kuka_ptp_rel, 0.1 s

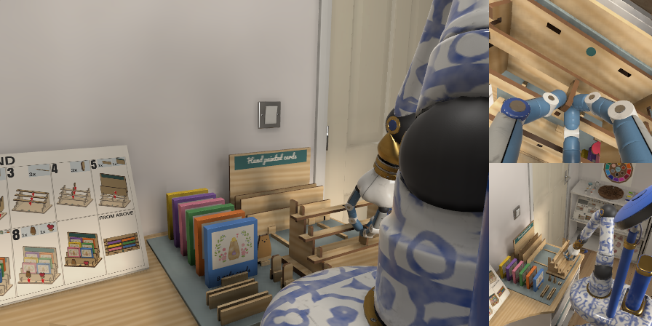R joints 74 25 32 139 -39 0 -97, 373 -230 103, 39 -8 -92, 3 100 -8, 7, tips 0 -14 147, 7 7 145, -9 7 145. Torso joints 586. Base. Camera -114 326 382, 86 -47 -19, -48 -88 -1

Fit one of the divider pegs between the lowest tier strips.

PTP_REL {A1 0.73, A2 -0.06, A3 0.64, A4 0.03, A5 -0.09, A6 0.23, A7 -0.07}
GRIP(13.8)
SET_thumb({thumb_x 0.0, thumb_y -1.2, thumb_z -0.5})
